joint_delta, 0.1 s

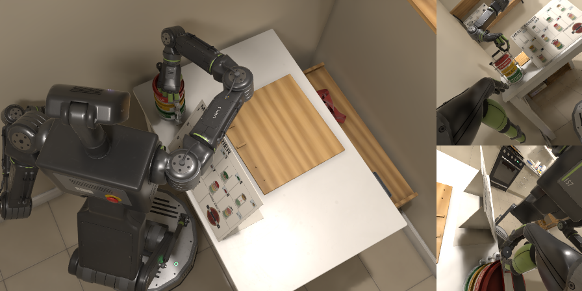R joints 89 19 -100 82 122 -101 -124, 394 -83 227, 0 0 -100, -99 -12 0, 21, tips 15 28 124, 24 63 126, 6 64 126, -10 40 66, -21 39 60. L joints -34 12 38 132 86 -85 -66, 233 252 144, 21 -31 -93, -55 75 -37, 96, tips 15 12 123, 21 -106 124, 4 -106 125, -13 -107 122, -28 -104 102. Torso joints 471. Base. Camera -356 -372 1650, 39 6 -92, 24 -97 4

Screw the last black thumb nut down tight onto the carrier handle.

R500500500500499500500484t501510497i499497498m500496497r500500497l500500497 B500500500
